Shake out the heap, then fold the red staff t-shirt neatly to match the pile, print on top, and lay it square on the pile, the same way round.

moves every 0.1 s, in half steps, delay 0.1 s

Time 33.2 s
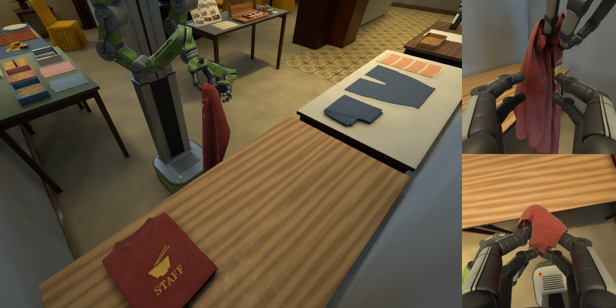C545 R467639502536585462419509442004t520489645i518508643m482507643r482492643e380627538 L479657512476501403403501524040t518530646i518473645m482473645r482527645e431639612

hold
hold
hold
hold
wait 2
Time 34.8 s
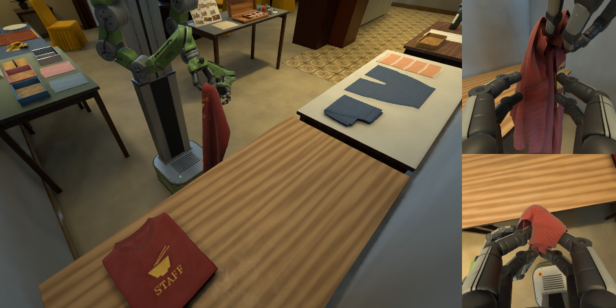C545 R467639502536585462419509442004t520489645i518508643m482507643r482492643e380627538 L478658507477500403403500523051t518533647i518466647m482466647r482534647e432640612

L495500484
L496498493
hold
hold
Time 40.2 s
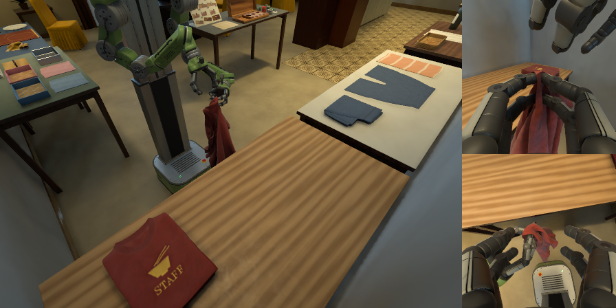C545 R467639502537585462419509442072t519457646i518545646m482543647r482457646e380627538 L477658503478500403403500522000t519508644i518493643m482493644r482508644e433640611

hold
hold
hold
hold
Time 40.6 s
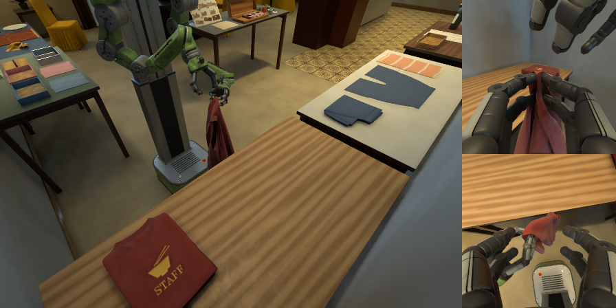C545 R467639502537585462419509442070t519457646i518543646m482543647r482457646e380627538 L477658503478500403403500522000t519508644i518493643m482493644r482508644e433640611

R498500504
hold
hold
hold
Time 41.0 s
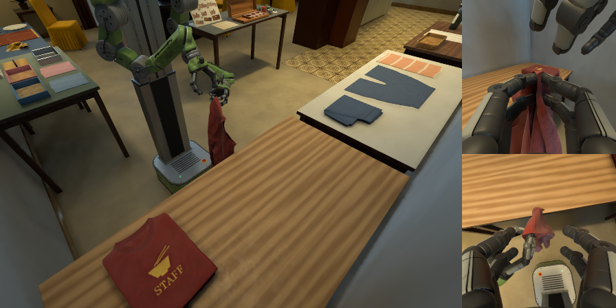C545 R467639502537585462419509442070t519457646i518543646m482543647r482457646e380627538 L477658503478500403403500522000t519508644i518493643m482493644r482508644e433640611

R472470501t500499500i500501500m500501500r500499500 L508498505
R447446497t500493500i500506500m500507500r500494500 L518498510501500497500
R443458488502504499500t500490500i500510500m500510500r500490500 L518496510503498493500
R454480479503506498500 L517494508507498489500
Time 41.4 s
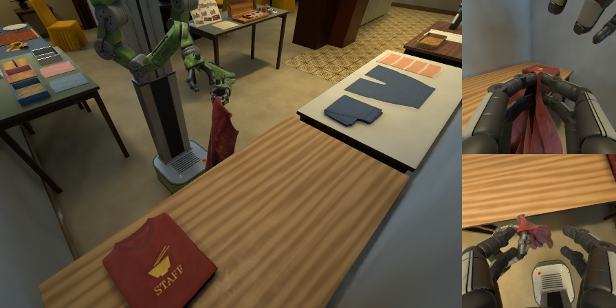C545 R462633502537585462419509442074t519455646i518545646m482544647r482455646e377625539 L479658503478500403403501522000t519508644i518493643m482493644r482508644e434640611

R462498469502508496500i500505500 L519490507513496483500
R468510463504512495500 L519484507516496476500
R471518464504512495500 L518478506518496475500
R473522463503512493500 L518472506518496475500
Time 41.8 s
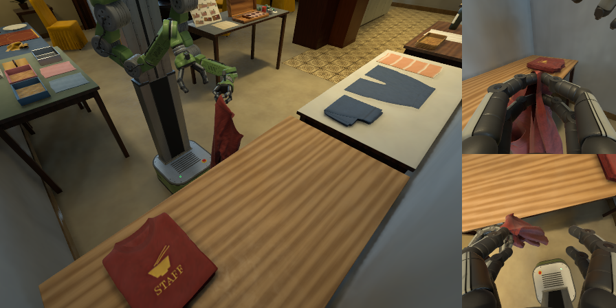C545 R453632495537585462416513448090t519447646i518553646m482552647r482447646e372625539 L483657505481511403403511521000t519508644i518493643m482493644r482508644e434639611

R475524466503512493500 L513470506518496475500
R475522471503512493500r500501500 L509468506517494473500
R475520475503512493500 L506466506517494473500
R497498502500500500500t500501500i500499500m500499500 L498498501500500500500
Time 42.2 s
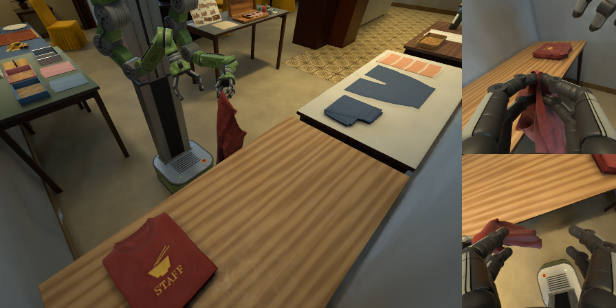C545 R448637487538584461412519456090t519447646i518553646m482553647r482447646e369629539 L487651506488528405406527520000t518508644i518493643m482493644r482508644e432636611

R508490514r500501500
hold
Ri500499500
hold
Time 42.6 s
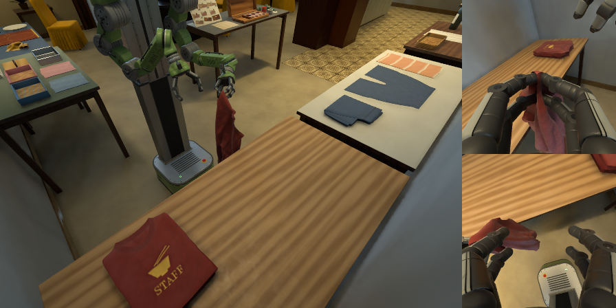C545 R448637487538584461412519456088t519448646i518552646m482552647r482448646e369629539 L487651506488528405406527520000t518508644i518493643m482493644r482508644e433636611

hold
hold
L497498502
hold
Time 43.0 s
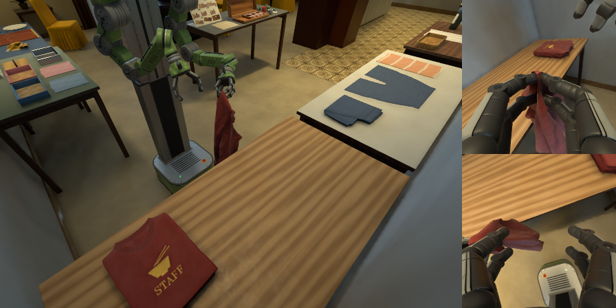C545 R448637487538584461412519456088t519448646i518552646m482552647r482448646e369629539 L487651506488528405406526520000t518508644i518493643m482493644r482508644e432636611

hold
hold
hold
hold
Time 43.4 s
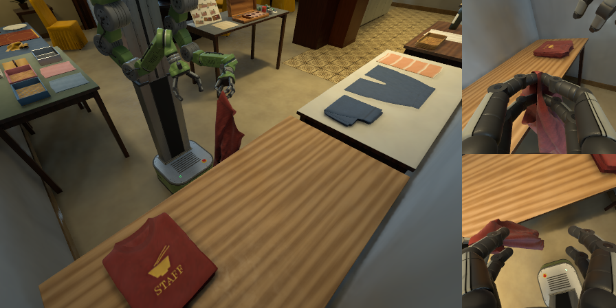C545 R449637487538584461412519456088t519448646i518552646m482552647r482448646e369629539 L487651506488528405406526520000t518508644i518493643m482493644r482508644e432636611

hold
hold
hold
hold
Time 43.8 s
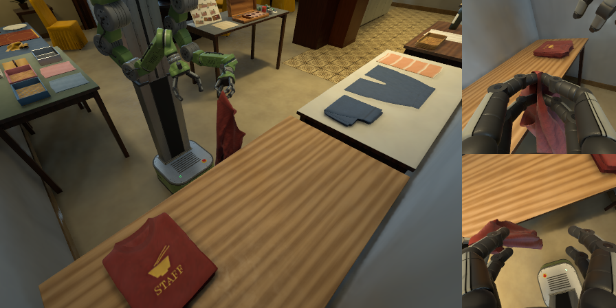C545 R448637487538584461412519456088t519448646i518552646m482552647r482448646e369629539 L487651506488528405406526520000t518508644i518493643m482493644r482508644e432636611

hold
hold
hold
hold
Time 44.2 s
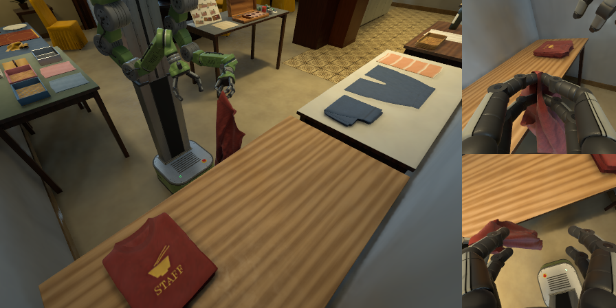C545 R448637487538584461412519456088t519448646i518552646m482552647r482448646e369629539 L487651506488528405406526520000t518508644i518493643m482493644r482508644e432636611

hold
hold
hold
hold
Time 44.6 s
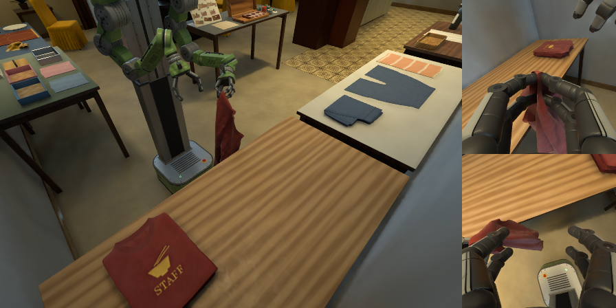C545 R448637487538584461412519456088t519448646i518552646m482552647r482448646e369629539 L487651506488528405406526520000t518508644i518493643m482493644r482508644e432636611

hold
hold
hold
hold
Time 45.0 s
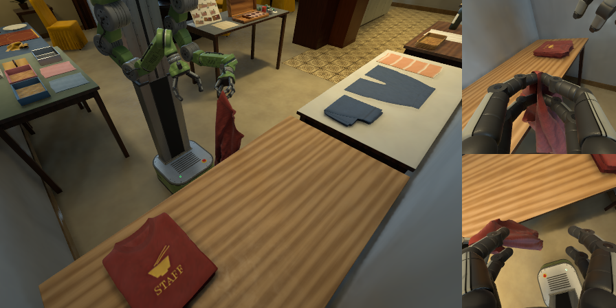C545 R448637487538584461412519456088t519448646i518552646m482552647r482448646e369629539 L487651506488528405406526520000t518508644i518493643m482493644r482508644e432636611

hold
hold
hold
hold
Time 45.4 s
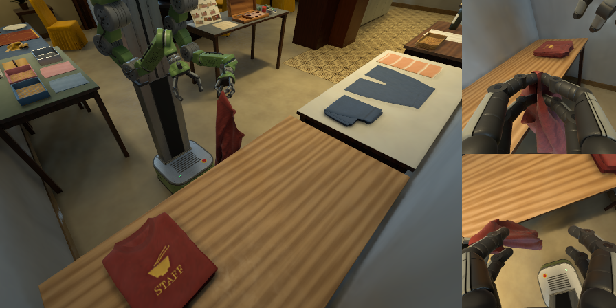C545 R448637487538584461412519456088t519448646i518552646m482552647r482448646e369629539 L487651506488528405406526520000t518508644i518493643m482493644r482508644e432636611

hold
hold
hold
hold
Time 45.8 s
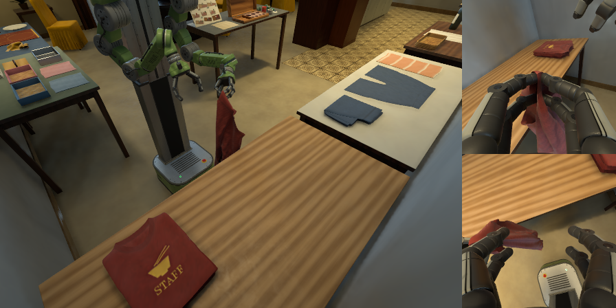C545 R448637487538584461412519456088t519448646i518552646m482552647r482448646e369629539 L487651506488528405406526520000t518508644i518493643m482493644r482508644e432636611

hold
hold
hold
hold
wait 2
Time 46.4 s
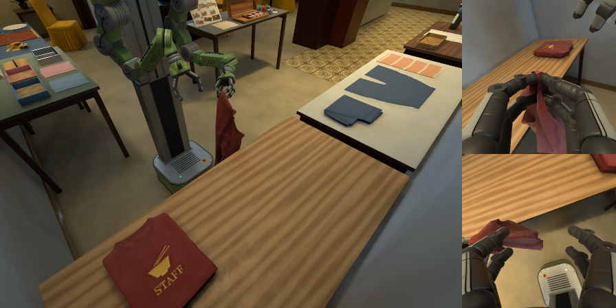C545 R448637487538584461412519456088t519448646i518552646m482552647r482448646e369629539 L487651506488528405406526520000t518508644i518493643m482493644r482508644e432636611

hold
hold
hold
Le500494500
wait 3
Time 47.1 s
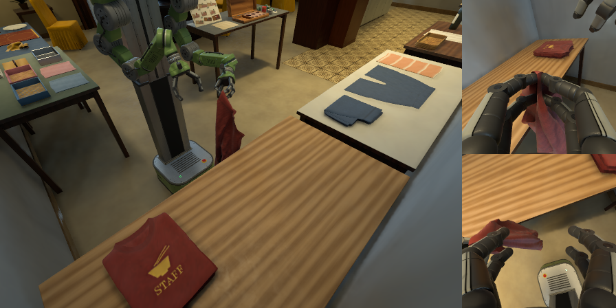C545 R449637487538584461412519456088t519448646i518552646m482552647r482448646e368629539 L487651506488528405406526520000t518508644i518493643m482493644r482508644e432635611

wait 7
R498498501 L498498501
R499498498 L502498499 B498500500
R502498496 L502498496 B496500500
R506498494 L504498495 B495500500
R507498493 L507496493 B493500500
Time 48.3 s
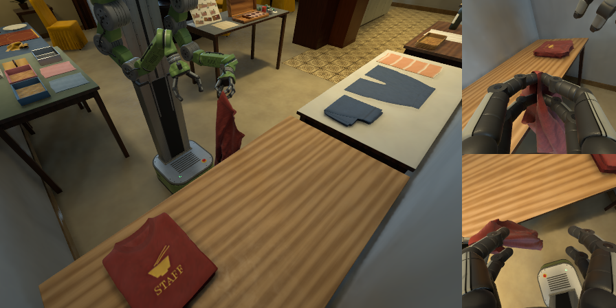C545 R449637487538584461412519456088t519448646i518552646m482552647r482448646e368629539 L487651506488528405406526520000t518508644i518493643m482493644r482508644e432635612

R508500490 L510498489 B491500500
R510498487 L510498487 B489500500
R514498484 L512498485 B488500500
R516500483 L516498483 B487500500
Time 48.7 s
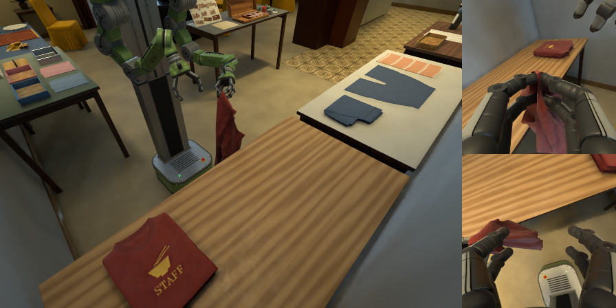C545 R448637487538584461412519456088t519448646i518552646m482552647r482448646e369629540 L487651506488528405406526520000t518508644i518493643m482493644r482508644e433635612

R516498483 L517498482 B486500500
R516496481 L518498480 B485500500
R518498480 L518498480 B484500500
R518498480 L518496480 B484500499
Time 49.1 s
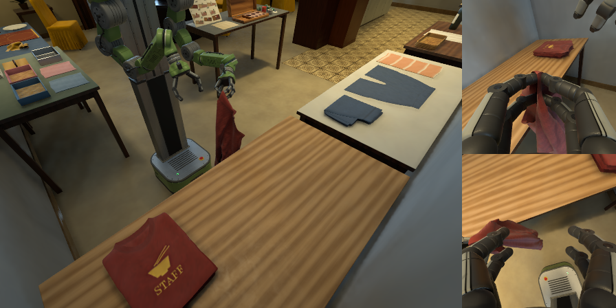C545 R448637487538584461412519456088t519448646i518552646m482552647r482448646e369628542 L487651506488528405406526520000t518508644i518493643m482493644r482508644e433635613

R518498480 L519496481 B484500499
R518498480 L519498481 B485500500
R518500480 L518500480 B485500500
R518498480 L518498480 B485500500
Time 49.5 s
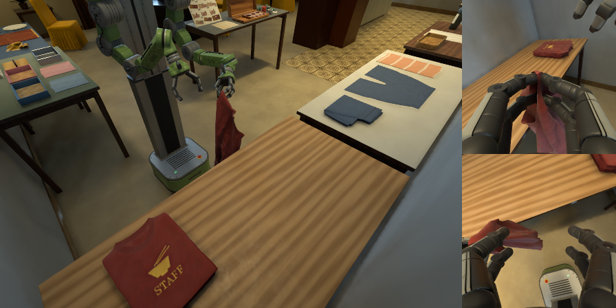C545 R448637487538584461412519456088t519448646i518552646m482552647r482448646e369627544 L487651507488528405406526520000t518508644i518493643m482493644r482508644e434635614

R515498482 L516496481 B486500500
R512498485 L514496484 B487500500
R512498485 L510498487 B488500500
R510498487 L510498489 B490500500
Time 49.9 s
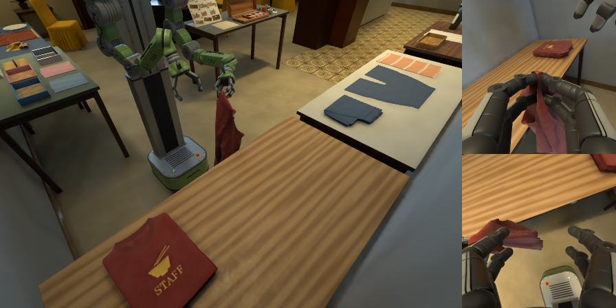C545 R448637488538584461412519456088t519448646i518552646m482552647r482448646e369626546 L487651507488528405406526520000t518508644i518493643m482493644r482508644e434634614

R510498489 L510498489 B492500500
R506500491 L508500490 B493500500
R506500494 L505498492 B495500500
L501498497 B497500500
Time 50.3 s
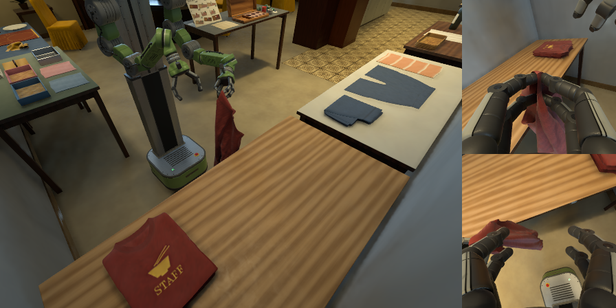C545 R448637488538584461412519456088t519448646i518552646m482552647r482448646e368625547 L486651507488528405406526520000t518508644i518493643m482493644r482508644e434634615

R500498500
hold
hold
hold
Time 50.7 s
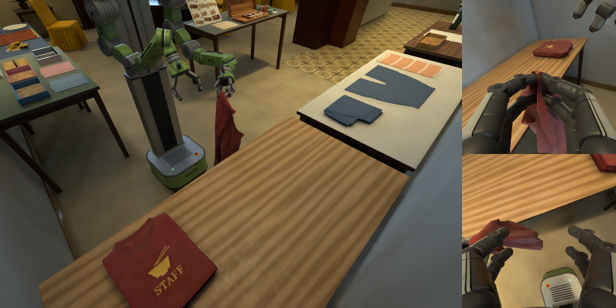C545 R448637488538584461412519456088t519448646i518552646m482552647r482448646e368625547 L486651507488528405406526520000t518508644i518493643m482493644r482508644e434633615

R497498502
hold
hold
hold
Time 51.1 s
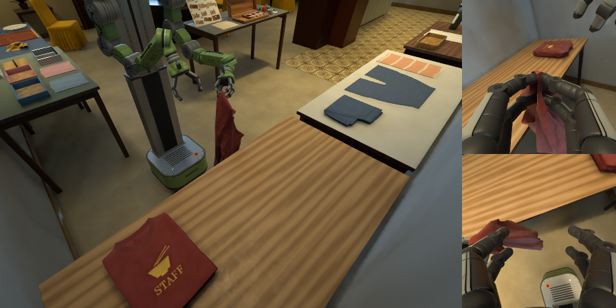C545 R448637488538584461412519456088t519448646i518552646m482552647r482448646e368625547 L486651507488528405406526520000t518508644i518493643m482493644r482508644e434634615

hold
hold
R497506495501504497500 L501484502506498491500
R496512486502508496500i500499500r500501500 L506470501512498481500
R494514483504508495500t500504500i500493500m500494500r500507500 L506462501514496477500
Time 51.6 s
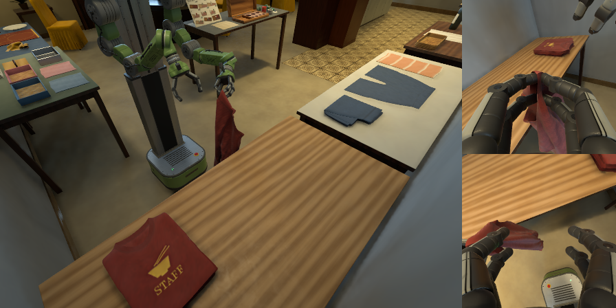C545 R448638487538584461412520458088t519448646i518552646m482552647r482448646e368626547 L487649507490532406407530520000t518508644i518493643m482493644r482508644e434633615

R494516483504508495500t500502500i500498500m500498500r500502500 L506464501515496479500
R494516483501508494500t500504500i500494500m500495500r500506500 L506462501515496479500
R495514484501508494500t499500500i500502500m500501500r500499500 L506462501515496479500
R493514485504510495500t500499500i500502500 L506460501512496478500
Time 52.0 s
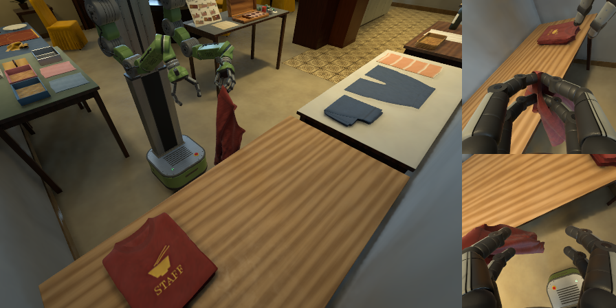C545 R447642483538584461410524464080t519452646i518547646m482548647r482453646e368627546 L489642507499543410412542522000t518508644i518493643m482493644r482508644e433630614

R493514485504510495500t500499500i500502500m500501500 L504460502512496478500
R493516485501508494500 L503460501515496479500
R492516486501508494500t500501500i500499500m500499500r500500501 L504460500515496479500
R492516486504508495500r500501500 L502458499514496477500
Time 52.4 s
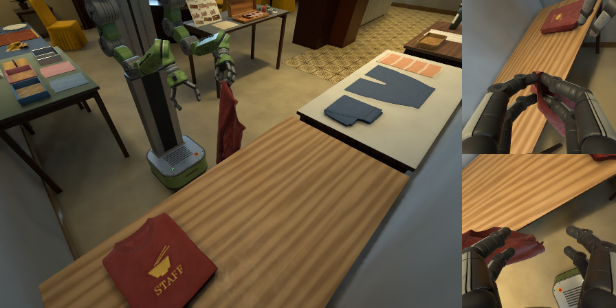C545 R446646479539583460409528471083t518451646i518549646m482549647r482451646e367629545 L491634507509553415419553525000t518508644i518493643m482493644r482508644e433626612

R492514486504508495500r500501500 L501458497515496479500
R492514486502508496500 L501456497515496479500
R490514487502508496500 L499458498514498477500
R490514487501508494500 L499458498512498478500
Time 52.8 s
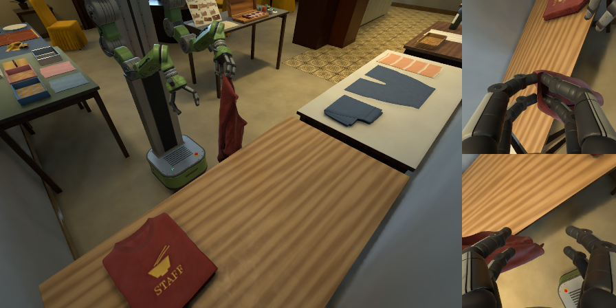C545 R445649475539583460408532477081t518451646i518548646m482548647r482452647e366630544 L492625506520560422428563529000t518508644i518493643m482493644r482508644e434622609

R491514489501508494500 L499456498514496480500
R491514489502508496500 L499454498515496479500
R490514487502508496500 L499454498515496479500
R489516486502508496500 L498452497515496479500
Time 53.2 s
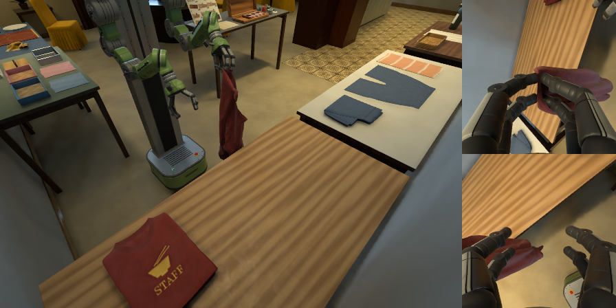C545 R443653472539583459408535484081t518451646i518548646m482548647r482452647e365632544 L492616506532564430437570535000t518508644i518494643m482493644r482508644e434618604

R490514487502506496500 L498454497515496479500
R488514488502506496500 L499452498514496477500
R488514488502508496500 L499452498514496477500
R487514490502508496500 L499450498512496478500
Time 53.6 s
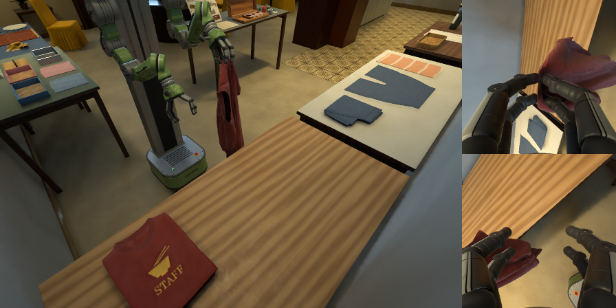C545 R441656469539582459408538489081t518451646i518548646m482548647r482452647e364633544 L493606505544565438448575542000t518508644i518494643m482493644r482508644e434612598

R488512491502506496500 L497452499512496481500
R492508495501504497500 L498468501509498488500
hold
hold
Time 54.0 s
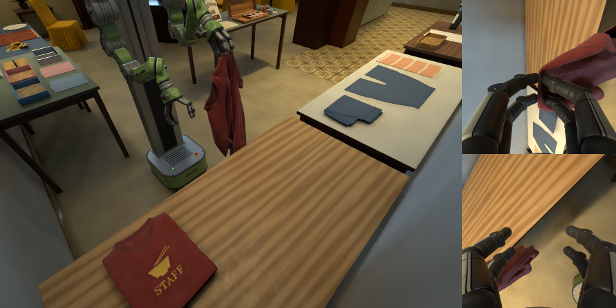C545 R439659467539582459409541494081t518451646i518548646m482548647r482452647e363634544 L493598505553564445456577547000t518508644i518494643m482493644r482508644e434607593

hold
hold
hold
hold
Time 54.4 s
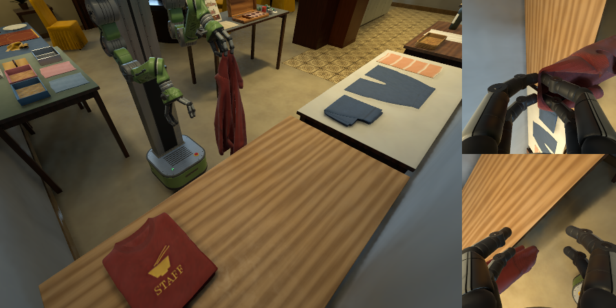C545 R439659467539582458409540493081t518451646i518548646m482548647r482452647e363634544 L493599505553564445456577547000t518508644i518494643m482493644r482508644e434607593

L499500503
hold
hold
hold
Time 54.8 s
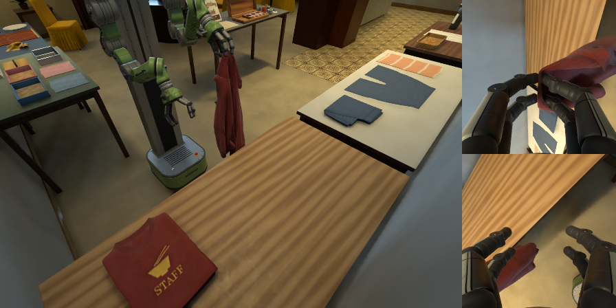C545 R439659467539582458409541493081t518451646i518548646m482548647r482452647e363634544 L493599505553564445456576547000t518508644i518494643m482493644r482508644e434608593

hold
hold
hold
hold
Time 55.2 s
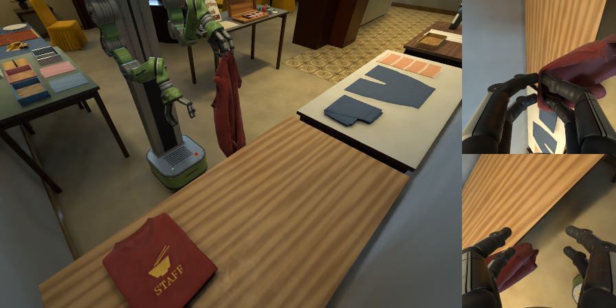C545 R439659467539582458409540493081t518451646i518548646m482548647r482452647e363634544 L493599505553564445456577547000t518508644i518494643m482493644r482508644e434608593

hold
hold
hold
hold
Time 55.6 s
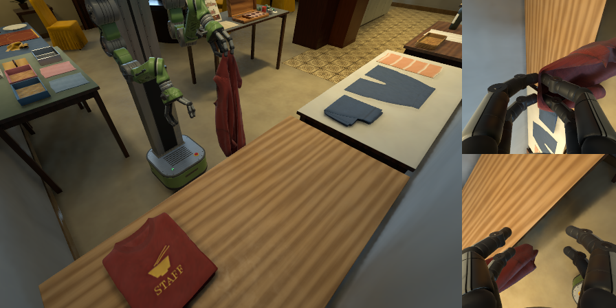C545 R439659467539582458409540493081t518451646i518548646m482548647r482452647e363634544 L493599505553564445456577547000t518508644i518494643m482493644r482508644e434608593

hold
hold
hold
hold
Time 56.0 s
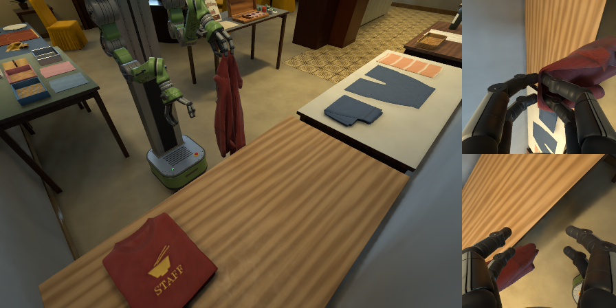C545 R439659467539582458409540493081t518451646i518548646m482548647r482452647e363634544 L493599505553564445456577547000t518508644i518494643m482493644r482508644e434608593

hold
hold
hold
hold
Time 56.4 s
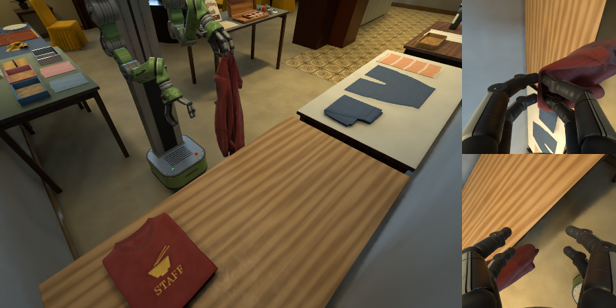C545 R439659467539582458409540493081t518451646i518548646m482548647r482452647e363634544 L493599505553564445456577547000t518508644i518494643m482493644r482508644e434608593

hold
hold
hold
hold
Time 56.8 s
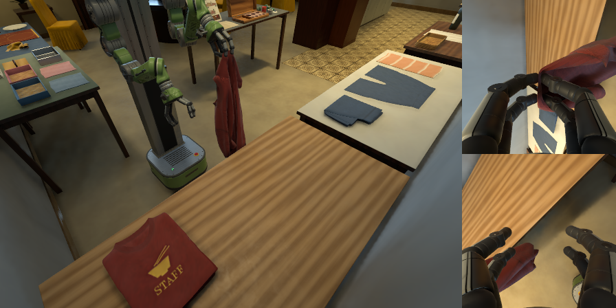C545 R439659467539582458409540493081t518451646i518548646m482548647r482452647e363634544 L493599505553564445456577547000t518508644i518494643m482493644r482508644e434608593

hold
hold
hold
hold
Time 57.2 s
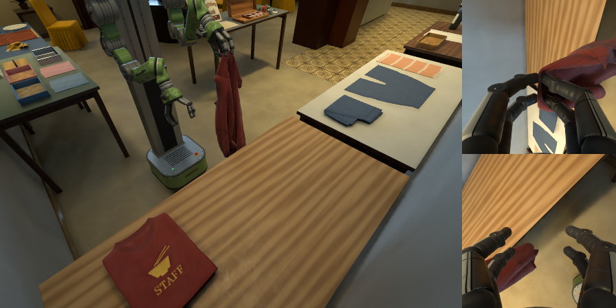C545 R439659467539582458409540493081t518451646i518548646m482548647r482452647e363634544 L493599505553564445456577547000t518508644i518494643m482493644r482508644e434608593

hold
hold
hold
hold
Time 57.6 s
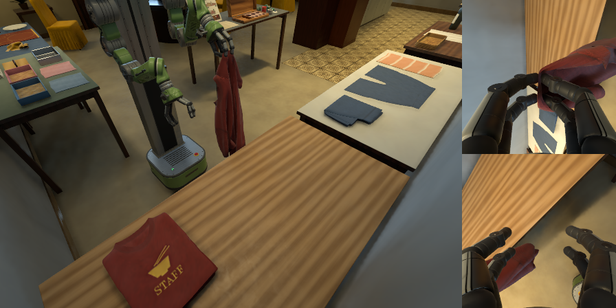C545 R439659467539582458409540493081t518451646i518548646m482548647r482452647e363634544 L493599505553564445456577547000t518508644i518494643m482493644r482508644e434608593

hold
hold
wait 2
R498500501
R496504498497502499500
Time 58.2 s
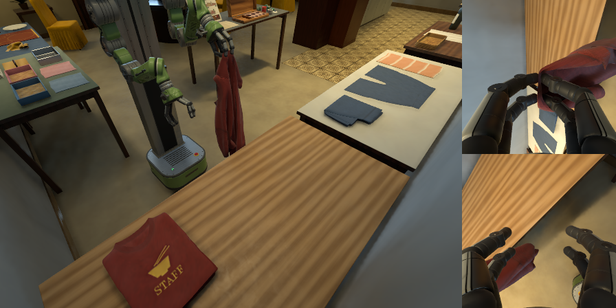C545 R439659467539582458409540493081t518451646i518548646m482548647r482452647e363634544 L493599505553564445456577547000t518508644i518494643m482493644r482508644e434608593

R495508491494504499500
R494514487492504498500
R493518481489506497500
R491520477487508494500
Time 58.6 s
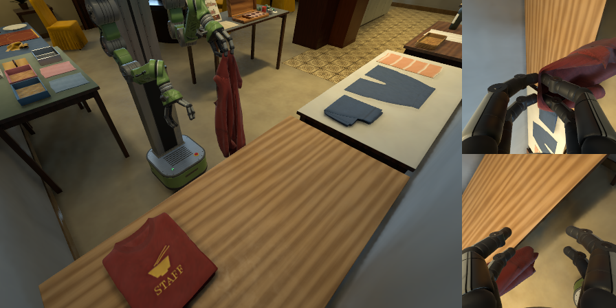C545 R439661465539580455409541494081t518451646i518548646m482548647r482452647e362636544 L493599505553564445456577547000t518508644i518494643m482493644r482508644e434608593

R492524475484508493500
R492526475483508492500
R491526477481508488500
R489528478478508488500
